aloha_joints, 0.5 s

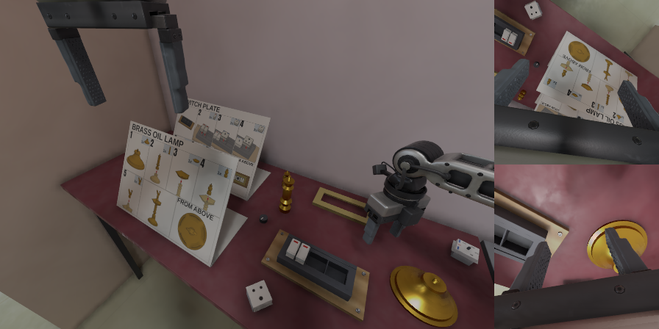R joints 80 42 -91 85 -95 86 17, 485 -236 117, -8 -4 -100, 44 -90 0, 68. L joints 154 45 -119 104 135 -100 51, 345 208 460, 0 0 -100, 0 100 0, 110. Torso joints 456. Base. Head 12 36. Camera 125 18 544, 79 17 -59, 21 -98 0
[2.682, 0.778, -2.086, 1.809, 2.359, -1.740, 0.895, 1.00, 1.401, 0.738, -1.595, 1.480, -1.661, 1.508, 0.291, 0.62, 0.456, 0.000, 0.000, 0.000, 0.212, 0.633]

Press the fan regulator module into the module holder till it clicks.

[2.682, 0.777, -2.086, 1.809, 2.359, -1.740, 0.895, 1.00, 1.350, 0.914, -1.534, 1.261, -1.678, 1.364, 0.471, 0.62, 0.456, 0.000, 0.000, 0.000, 0.212, 0.633]
